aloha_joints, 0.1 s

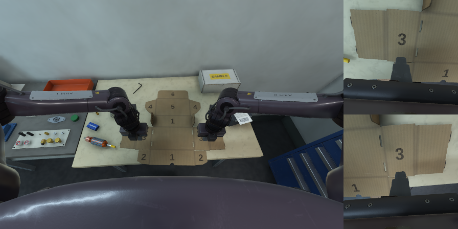R joints 79 45 -110 110 -64 -16 -29, 384 -165 858, 1 4 -100, 1 -100 -4, 0. L joints 79 44 -110 109 -63 -15 -29, 387 158 858, 1 -4 -100, -4 -100 4, 0. Torso joints 806. Base. Head 0 58. Camera 125 0 1502, 53 0 -85, 0 -100 0
[1.387, 0.761, -1.928, 1.907, -1.105, -0.270, -0.510, 0.00, 1.373, 0.792, -1.914, 1.922, -1.110, -0.281, -0.503, 0.00, 0.806, 0.000, 0.000, 0.000, 0.000, 1.014]

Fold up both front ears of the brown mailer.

[1.345, 0.846, -1.982, 2.010, -1.072, -0.373, -0.529, 0.00, 1.346, 0.871, -1.989, 2.027, -1.065, -0.379, -0.516, 0.00, 0.807, 0.000, 0.000, 0.000, -0.002, 1.013]
